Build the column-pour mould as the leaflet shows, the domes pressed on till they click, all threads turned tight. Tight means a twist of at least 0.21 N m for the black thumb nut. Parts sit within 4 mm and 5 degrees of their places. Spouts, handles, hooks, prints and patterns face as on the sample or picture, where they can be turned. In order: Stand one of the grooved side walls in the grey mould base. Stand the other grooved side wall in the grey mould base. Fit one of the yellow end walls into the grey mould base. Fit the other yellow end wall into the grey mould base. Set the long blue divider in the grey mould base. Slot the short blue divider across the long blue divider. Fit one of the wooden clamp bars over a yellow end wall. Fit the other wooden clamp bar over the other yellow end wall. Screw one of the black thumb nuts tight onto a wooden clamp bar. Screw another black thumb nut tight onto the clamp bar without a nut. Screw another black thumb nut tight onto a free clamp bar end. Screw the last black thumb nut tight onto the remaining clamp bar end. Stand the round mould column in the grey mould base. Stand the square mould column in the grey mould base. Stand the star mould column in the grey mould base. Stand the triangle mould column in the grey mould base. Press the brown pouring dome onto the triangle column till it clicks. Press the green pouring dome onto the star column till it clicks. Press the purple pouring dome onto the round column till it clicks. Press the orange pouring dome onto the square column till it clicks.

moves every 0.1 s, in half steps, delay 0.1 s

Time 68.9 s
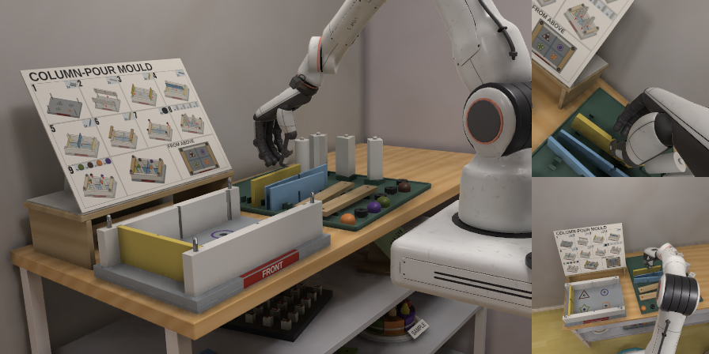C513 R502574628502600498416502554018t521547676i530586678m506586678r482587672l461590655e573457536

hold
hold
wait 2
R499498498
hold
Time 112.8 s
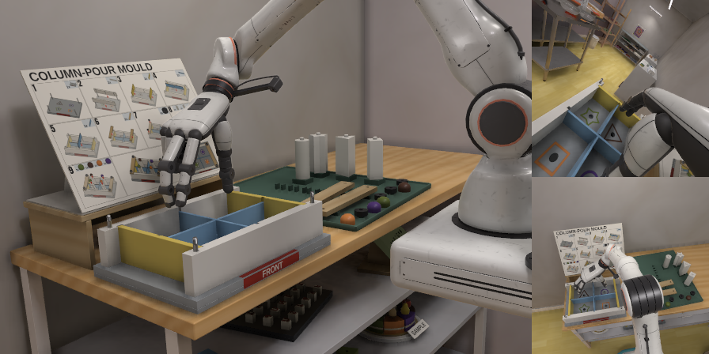C513 R465567530497599491448490415136t521485675i534649677m509649678r486558595l470555586e556456518

R507498503502504499500t500514502i500488501m500493500
R511498509502506499500t500517502i500487501m500488500
R518498519500510500500t500513500i500489500m500488500
R526500530500516500500t500510500i500489500m500488500
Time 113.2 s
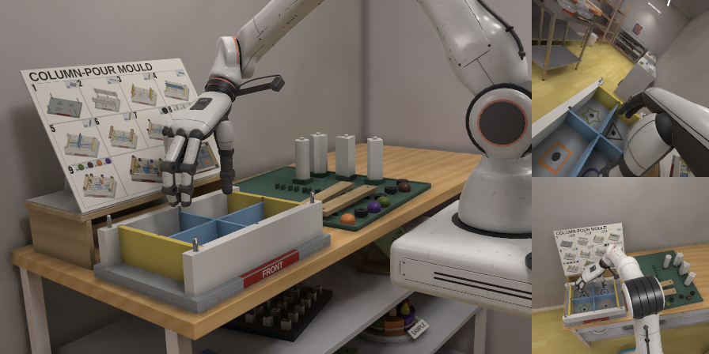C513 R467568532497600491444491418114t521502677i534635678m509638678r486558594l469555585e558455518

R535500542503524500500t500510500i500489500m500488500
R542500549503528500500t500513500i500489500m500488500
R549498556502532499500t500511500i500489500m500488500
R554500562502536499500t500509500i500489500m500488500
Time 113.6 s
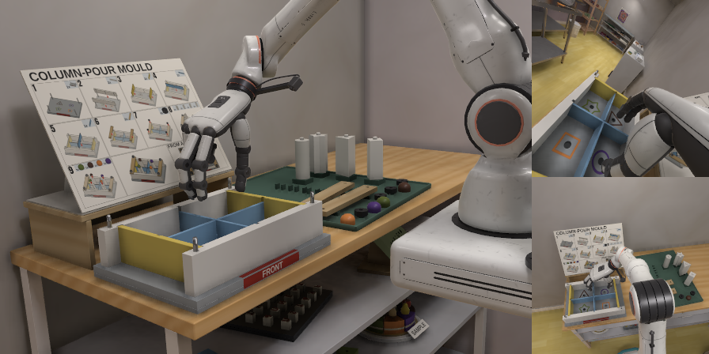C513 R475568543495600493428492431086t521515677i534621678m509623678r486558594l469555585e566451518

R556500565502536499500t500508500i500489500m500488500
R557502567503538498500t500508500i500488500m500488500
R556504568503538498500t500509500i500488500m500488500
R556506565503538498500t500509500i500489500m500488500
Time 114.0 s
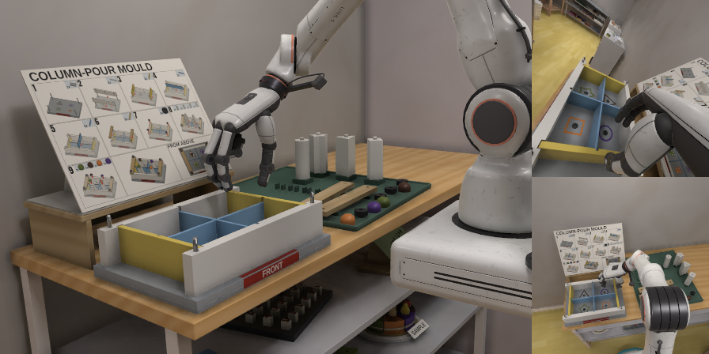C513 R487569557494600495411493454061t521525677i534606678m508608678r486558594l469555585e574448517

R556508565503536498500t500509500i500494500m500495500
R556510565504536495500t500503500i500496500m500495500
R554514565502538496500t500504500i500499500
R554516565503538498500t500503499i500497499m500496499r500500499l501500499
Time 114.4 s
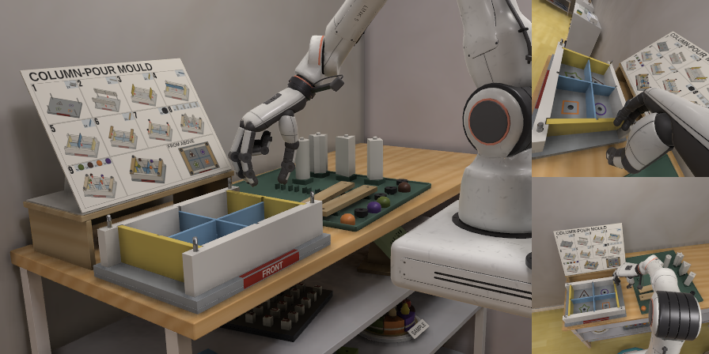C513 R498571572495600497402495481047t521532677i534599678m508600678r486558594l469555585e580447516

R555518567503538498500t500501500i500500499m501499500r500499500l501500500
R554516565502536496500t500501500i500501500
R554518565502536496500i500501500
R553518568504538495500
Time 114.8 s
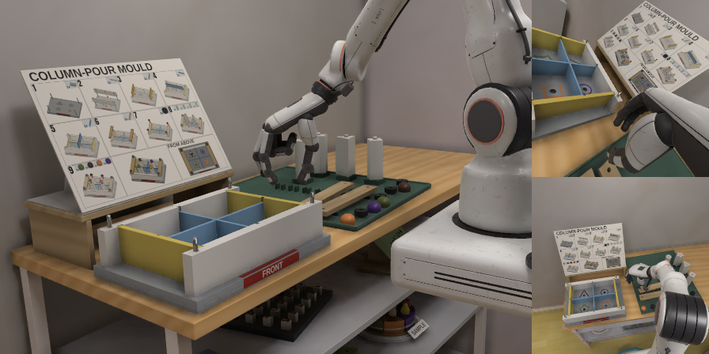C513 R510575586496600498400496509044t521534677i534599678m509599678r486557594l470555585e583447518

R553518568502538496500
R554518565502536496500
R551518562502534496500
R545514556503532498500
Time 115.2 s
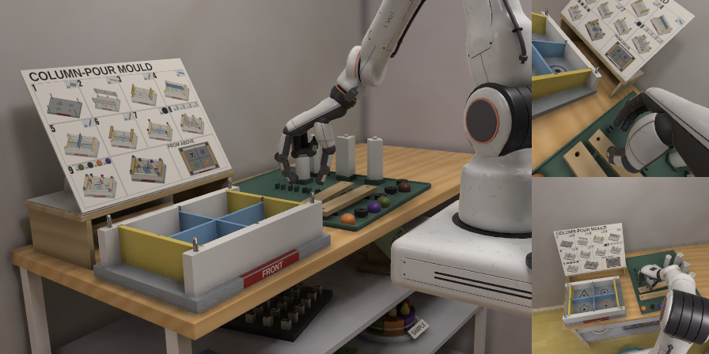C513 R522580600498600498407499536044t521534677i534599678m509599678r486557594l470555585e584448522

R535510546503526498500
R529508538502522496500
R521506527502516496500
R514504517503510498500
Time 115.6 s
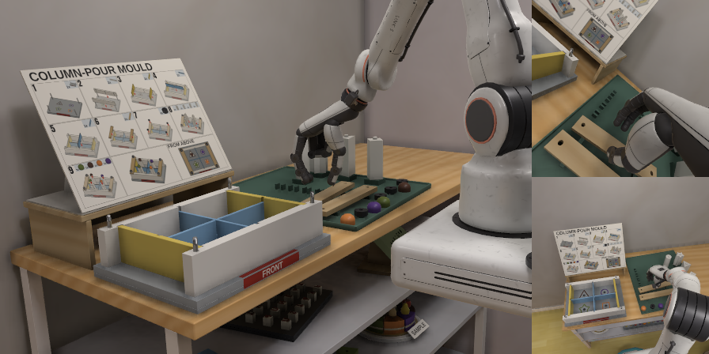C513 R528582609500600499414500552044t521534677i534599678m509599678r486557594l470555585e585449524

R506502508
R501500502
hold
R500498497500500500500
